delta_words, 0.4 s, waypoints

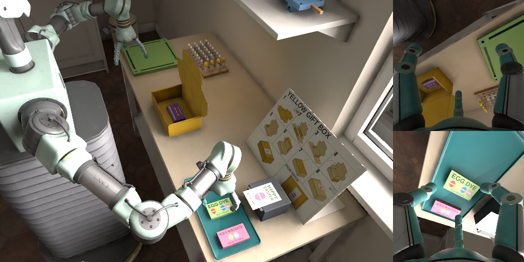R 95 944 538, 0 100 0, 93 0 36, 93, tips 0 -54 146, 47 27 147, -47 27 147. L -304 846 1243, 1 100 -2, -39 2 92, 142, tips 0 82 147, 71 -41 147, -71 -41 147. Base. Camera 1036, 1 74 67, 100 -2 0

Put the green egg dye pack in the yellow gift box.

R left 1 down 46 away 1 tipaway 0 close 10t500506500i493496499m507496499 L right 0 close 1t500501500i499500500m500500500 B500500500
